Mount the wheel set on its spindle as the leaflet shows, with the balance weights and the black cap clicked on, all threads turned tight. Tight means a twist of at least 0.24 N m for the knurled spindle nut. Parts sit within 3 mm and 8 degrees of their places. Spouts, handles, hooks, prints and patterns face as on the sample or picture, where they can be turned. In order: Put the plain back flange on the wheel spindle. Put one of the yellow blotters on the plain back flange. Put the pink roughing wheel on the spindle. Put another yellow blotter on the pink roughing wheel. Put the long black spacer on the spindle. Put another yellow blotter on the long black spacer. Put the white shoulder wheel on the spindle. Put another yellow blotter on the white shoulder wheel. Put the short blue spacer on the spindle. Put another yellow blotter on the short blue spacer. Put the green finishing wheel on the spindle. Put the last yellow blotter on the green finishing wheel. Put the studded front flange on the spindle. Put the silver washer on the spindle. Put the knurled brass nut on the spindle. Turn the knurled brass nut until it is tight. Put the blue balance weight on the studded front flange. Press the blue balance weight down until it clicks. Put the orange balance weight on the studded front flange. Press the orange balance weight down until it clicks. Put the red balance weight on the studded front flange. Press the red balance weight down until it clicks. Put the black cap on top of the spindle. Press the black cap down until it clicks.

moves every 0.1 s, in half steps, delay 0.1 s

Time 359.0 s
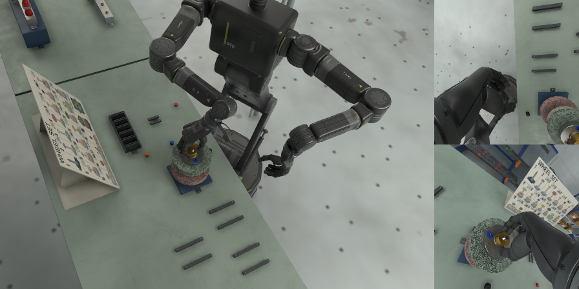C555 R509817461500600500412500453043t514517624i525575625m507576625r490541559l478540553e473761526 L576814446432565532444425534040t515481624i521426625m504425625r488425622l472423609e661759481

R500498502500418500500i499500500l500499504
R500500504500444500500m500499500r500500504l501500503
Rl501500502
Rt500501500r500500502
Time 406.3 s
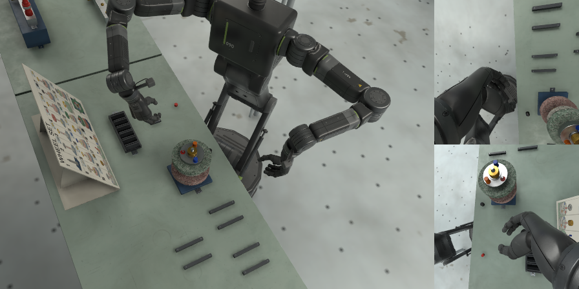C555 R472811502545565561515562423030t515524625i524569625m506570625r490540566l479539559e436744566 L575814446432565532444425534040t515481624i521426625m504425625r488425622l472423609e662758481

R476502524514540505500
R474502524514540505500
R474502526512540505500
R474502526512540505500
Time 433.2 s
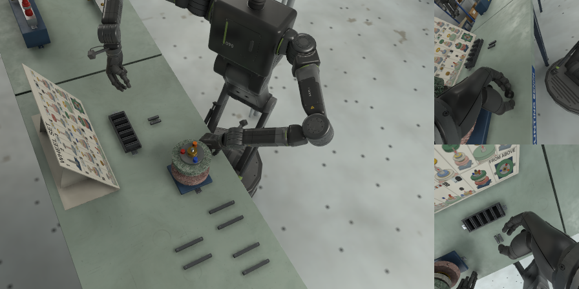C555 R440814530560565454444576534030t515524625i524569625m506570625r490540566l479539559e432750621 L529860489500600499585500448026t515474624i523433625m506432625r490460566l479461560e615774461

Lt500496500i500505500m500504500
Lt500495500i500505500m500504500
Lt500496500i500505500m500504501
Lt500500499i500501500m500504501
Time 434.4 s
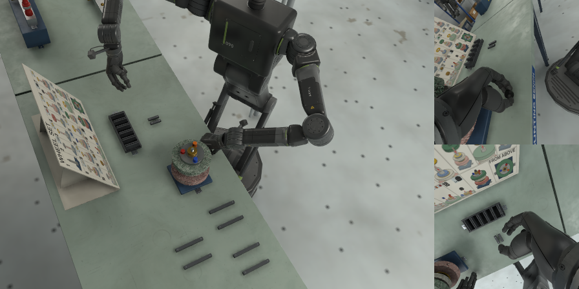C555 R440814530560565454444576534030t515524625i524569625m506570625r490540566l479539559e432750621 L529860489500600499585500448015t515469624i524439626m506438625r490460562l479460556e615774461

Lt501490498r500500497l500500498
L502496500l500500498
L502478500t502489497r500499498l500499498
L502456500502500500500r500499498l500499498
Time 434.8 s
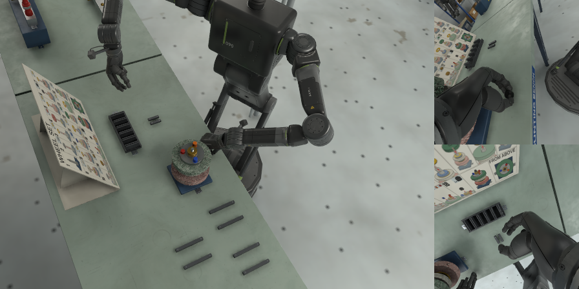C555 R440814530560565454444576534030t515524625i524569625m506570625r490540566l479539559e432750621 L529859489500600499585500448015t514469625i524439626m506438625r490460559l479460553e616773461

L502436500i499506498
L504426502r499499499l500499499
L504410504t502489497i499507498
L503400506m500505498r500499499e516444497
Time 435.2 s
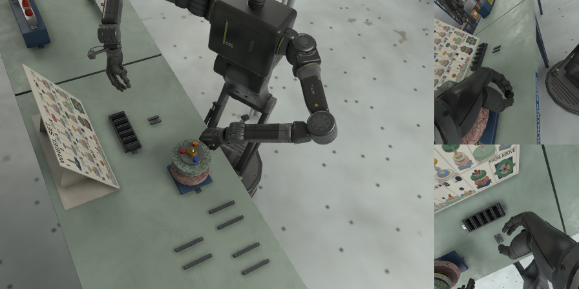C555 R440814530560565454444576534030t515524625i524569625m506570625r490540566l479539559e432750621 L529847489500600500585500448014t515469625i524439626m506438625r490459557l478459551e619767460

L504390504r500498499
L502388502t502488496
L491392487
L479400468
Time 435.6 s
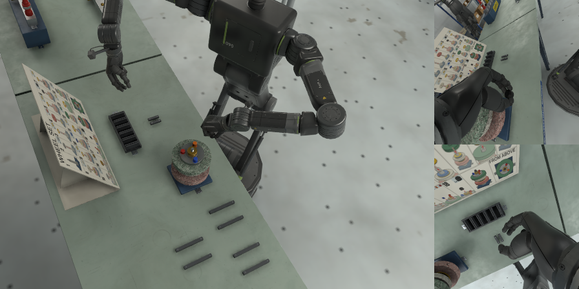C555 R440814530560565454444576534030t515524625i524569625m506570625r490540566l479539559e432750621 L530826490500600500585500448014t515468624i524439626m507438625r490457556l478458551e623756460

L463420443498500500500t502488497e478468496
L452436426e460474495
L449456418e450486494
L449470418e448500494
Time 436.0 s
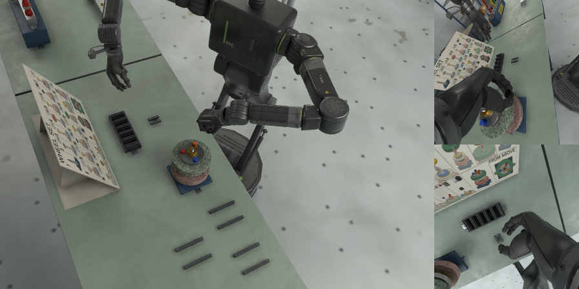C555 R440815530560565454444576534030t515524625i524569625m506570625r490540566l479539559e432750621 L522811478500600499585500448014t515468624i524439626m507438625r490457556l478458551e616751459

L452482422e446510494
L457496432e450510496
L468508447
L477510462
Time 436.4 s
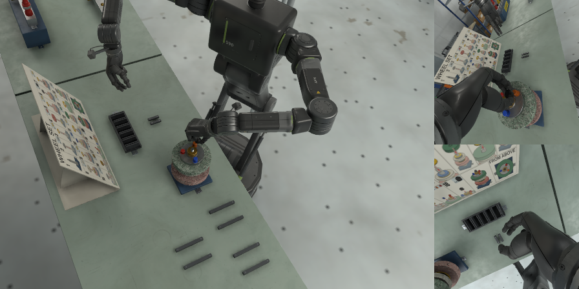C555 R440815530560565454444576534030t515524625i524569625m506570625r490540566l479539559e432750621 L512808464500600500585500448014t515468624i524439626m507438625r490457556l478458551e607753458

L490502481
hold
hold
hold
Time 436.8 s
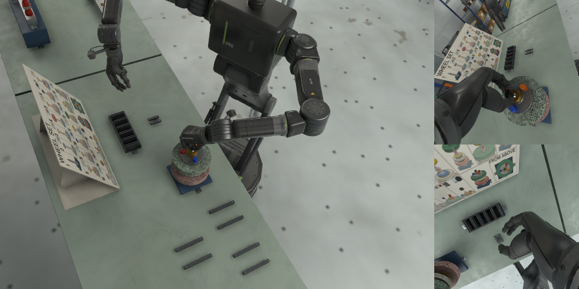C555 R440814530560565453444576534030t515524625i524569625m506570625r490540566l479539559e432750622 L510810460500600499585500448014t515468624i524439626m507438625r490457556l478458551e605754458

L502500502502500500500
L502500502502500498500
L502504502502500498500
L504504502502500498500
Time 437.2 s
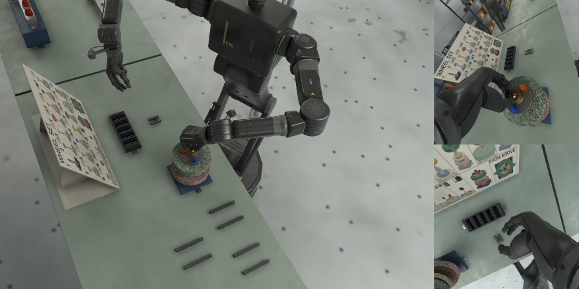C555 R440814530560565454444576534030t515524625i524569625m506570625r490540566l479539559e432750622 L510810460501600500585500448014t515468624i524439626m507438625r490457556l478458551e604755458

L504508502
L504508502t503488496i498508497
L502510500
L502510500
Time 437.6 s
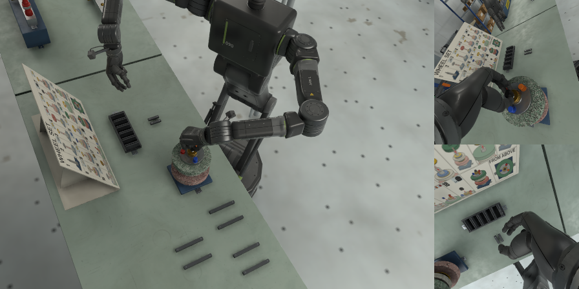C555 R440814530560565454444576534030t515524625i524569625m506570625r490540566l479539559e432750622 L510812460501600501585500448014t515468624i524440626m507438625r490457556l478458551e604756458

hold
hold
L504498500
hold
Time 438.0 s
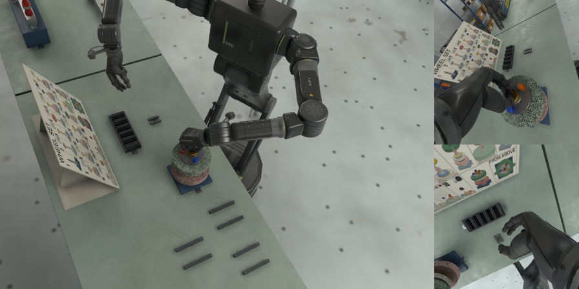C555 R440814530560565454444576534030t515524625i524569625m506570625r490540566l479539559e432750622 L510813460501600501585500448014t516469624i524440625m507439625r490457556l478458551e604756458

hold
Lt501494499i499504499m500502500
Lt500501500i500501500m500501500
Li500499500m500499500
Lt500501500i500498500m500498500
Lt500501500i500498500m500497500
Lt500503500i500497500m500497500
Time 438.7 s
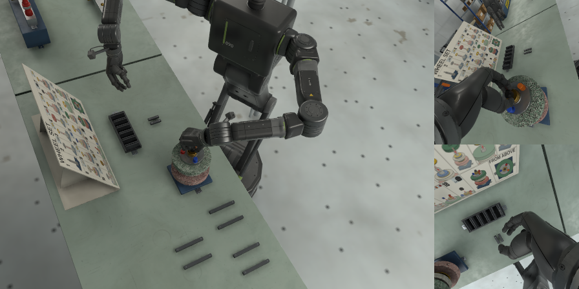C555 R440815530560565454444576534030t515524625i524569625m506570625r490540566l479539559e432750622 L510813460501600501585500448018t515471624i524437626m507437625r490457556l478458551e604756458

Lt500504500i500495500m500495500r500502503l501502502
Lm500497500r500503504l501503503
Lm500498500r500502506l500502505
hold
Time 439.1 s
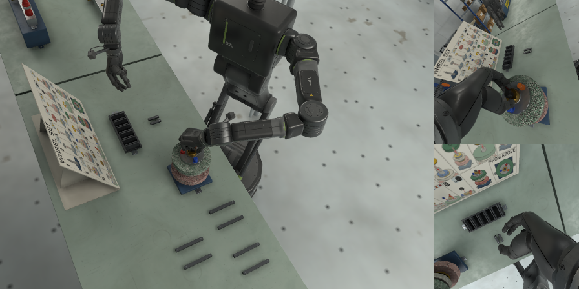C555 R440814530560565454444576534030t515524625i524569625m506570625r490540566l479539559e432750622 L510813460501600501585500448027t515474624i524432626m507432625r490460559l479461554e604756458

L502494502l500500503
L502490502r500500502
L502482500r500500502l501500502
L504478500r500500502
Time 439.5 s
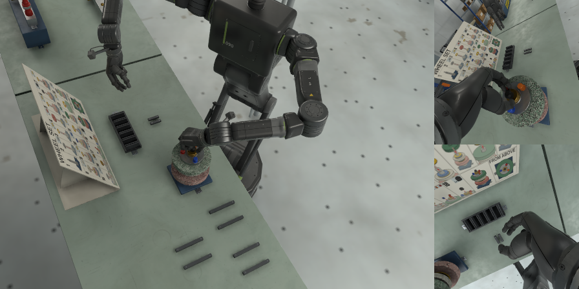C555 R440814530560565454444576534030t515524625i524569625m506570625r490540566l479539559e432750622 L510812460501600501585500448027t515475624i524432626m507432625r490460563l478461557e604756458

L504474500r500500502l501500502
L504474502498500502500r500500502l500500501
L504478502
L504486500498500502500
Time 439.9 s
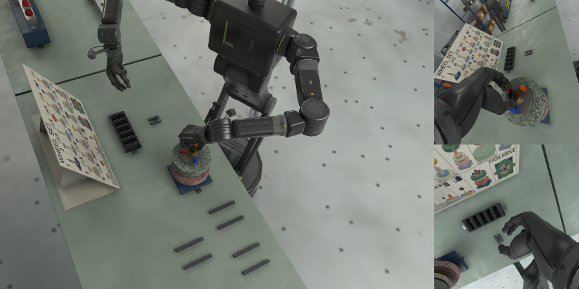C555 R440814530560565454444576534030t515524625i524569625m506570625r490540566l479539559e432750622 L510807461500600500585500448027t515475624i524432626m507432625r490460566l479461559e605754458

hold
L502498500
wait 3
Lt500495500i500506500m500505500
hold
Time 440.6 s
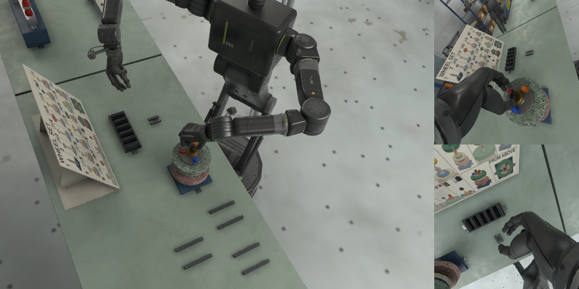C555 R440815530560565454444576534030t515524625i524569625m506570625r490540566l479539559e432750622 L510807460500600500585500448027t515474624i524432626m507432625r490460566l479461559e605754458

Lt500495500i499507500m500505500
Lt500496500i499507500m500505500
Lt500496500i500506500m500505500
Lt500496500i500507499m500505500
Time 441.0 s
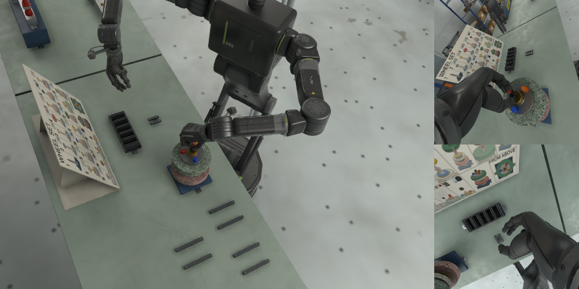C555 R440814530560565454444576534030t515524625i524569625m506570625r490540566l479539559e432750622 L510807460500600500585500448013t515468624i523441626m507439625r490460566l479461559e605754458

Lt500496500i500507499m500505500
Lt499495500m500505500
Lt499495500i500503500m500505500
Lt500495500m500505500
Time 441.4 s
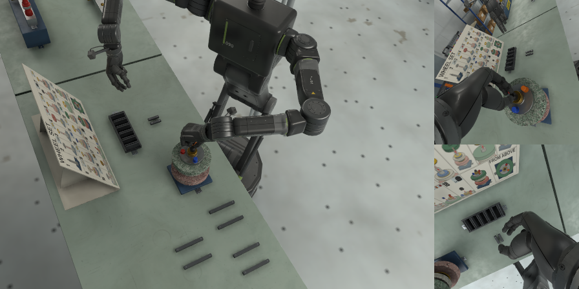C555 R440814530560565454444576534030t515524625i524569625m506570625r490540566l479539559e432750622 L510807460500600500585500448001t515463625i524449625m507446625r490460566l479461559e605754458

Lt500495500
Lt500496499i499502499m499502499
Lt501492497i499504499m499504498r500500498l500499498
Lr500500497l501500497
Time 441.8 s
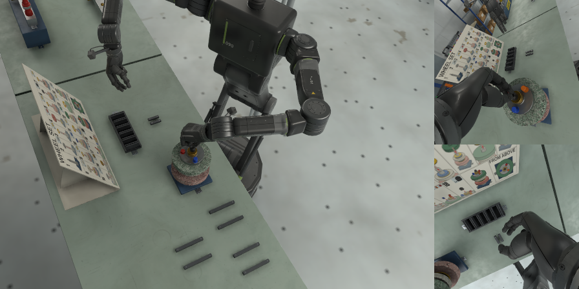C555 R440814530560565454444576534030t515524625i524569625m506570625r490540566l479539559e432750622 L510807460500600500585500448000t515459625i523450625m506449625r490460566l478461559e605754458

Lt501496498i500502499m500502499r500500497l501499497
Lt500497499r500500497l501500498
L504502500l500499498e498498500
L504508500r500499498e498500500
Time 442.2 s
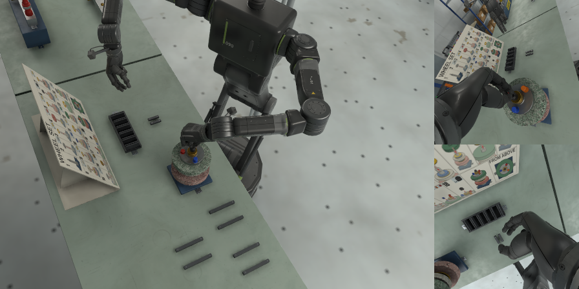C555 R440814530560565454444576534030t515524625i524569625m506570625r490540566l479539559e432750622 L510807460500600500585500448000t515459624i524450625m506450625r490460562l479460556e605754458

L504512500e500502500
L502512500e498506500
L502512500e498506500
L502514500e498508500
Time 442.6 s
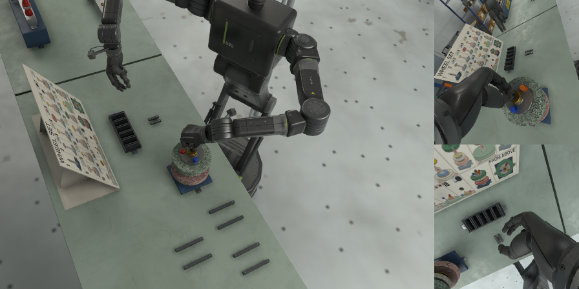C555 R440814530560565454444576534030t515524625i524569625m506570625r490540566l479539559e432750622 L510809460500600500585500448000t515459624i524450625m506450624r490459561l479460555e604754458

L504518500t501493498i499503499m500502499e500508500
L502524500500500500500i499504499
R502498498 L502528500m500502500r500500499
L502534500
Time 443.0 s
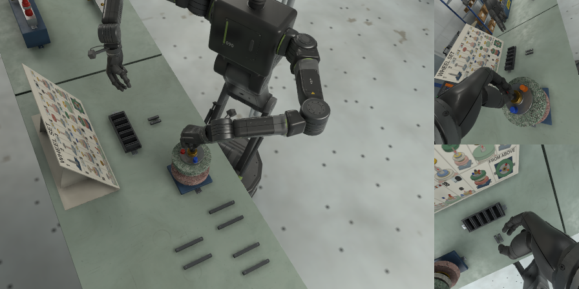C555 R440814530560565453444576534030t515524625i524569625m506570625r490540566l479539559e432750621 L509809461499600500585501448000t515459624i524451625m506451624r490459561l479460555e604754458

L502536500
L502538500
hold
hold
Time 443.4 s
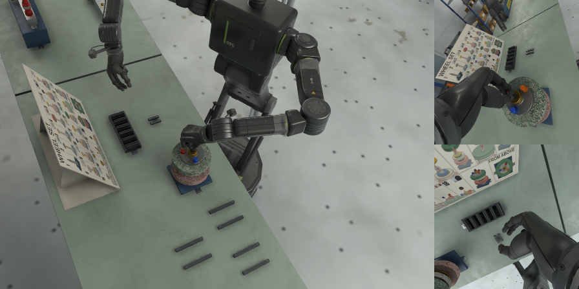C555 R441814531560565453444576534030t515524625i524569625m506570625r490540566l479539559e432750621 L509809461498600499586501448000t515460624i524451625m506451624r490459560l479460555e604755458

L504526498t501494498i499501500m500499500
L504512498t501503499i500493501m500491501r500500502l500500502
L504498498t500513500i501484501m501483502r500500504l500501504
L506484500t500517501i501480501m500481502
L518466503t500515501i502481498m500482502l500501503
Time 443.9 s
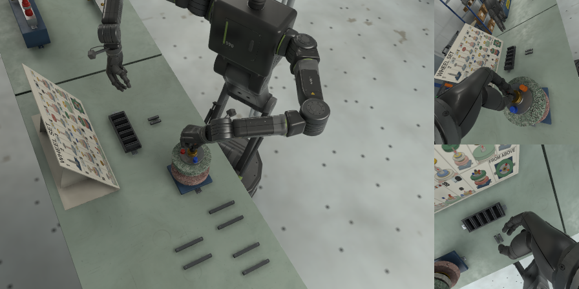C555 R440815530560565454444576534030t515524625i524569625m506570625r490540566l479539559e432750621 L510809460500600500585500448017t515470624i524439627m507437625r490459564l478461558e605754458

L535454511t500507500i499491498m500493500r500500502e534472503
L559450519t500502500i499498499m500499500
L576454526r500501501
L580456527r500501501
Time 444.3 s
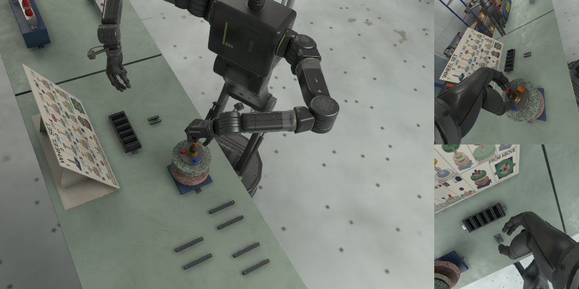C555 R440814530560565453444576534030t515524625i524569625m506570625r490540566l479539559e432751622 L519800464500600500585500448031t515476624i524430625m506430625r490459565l478461560e615749459

L570464522
L553472516
L539480513
L521488508
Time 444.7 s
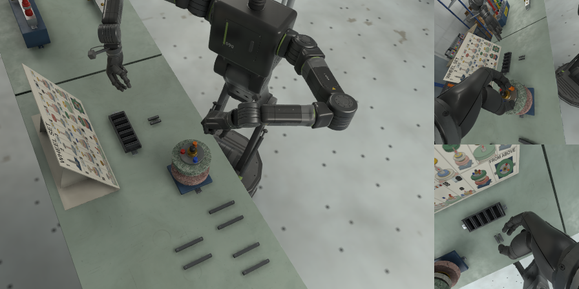C555 R440814530560565454444576534030t515524625i524569625m506570625r490540566l479539559e432751622 L530794467499600500585500448031t515476625i524430625m506431625r490460566l478461560e626748462

hold
hold
hold
hold
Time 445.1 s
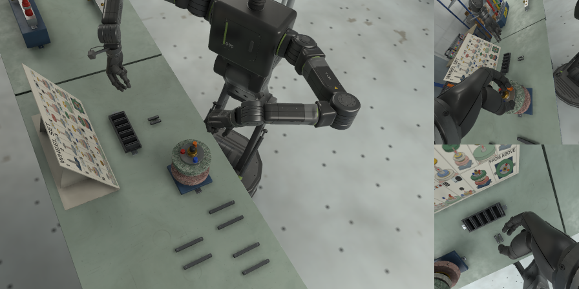C555 R440814530560565454444576534030t515524625i524569625m506570625r490540566l479539559e432751622 L531794467500600500585500448031t515476625i524430625m506431625r490460566l478461560e627748462

hold
hold
hold
hold
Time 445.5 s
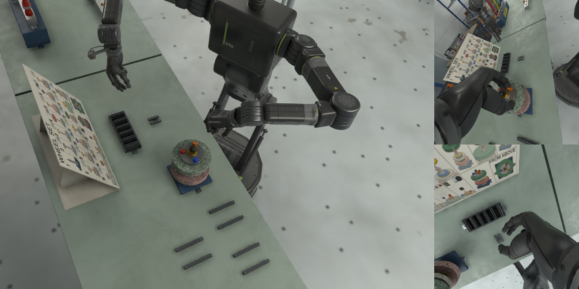C555 R440814530560565454444576534030t515524625i524569625m506570625r490540566l479539559e432751621 L531794467500600500585500448031t515476625i524430625m506431625r490460566l478461560e627748462

hold
hold
hold
hold
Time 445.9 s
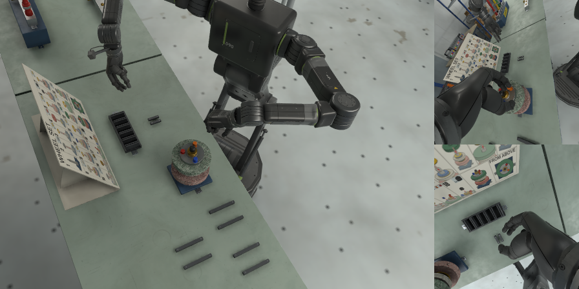C555 R440814530560565454444576534030t515524625i524569625m506570625r490540566l479539559e432751621 L531794467500600500585500448031t515476625i524430625m506431625r490460566l478461560e627748462

done
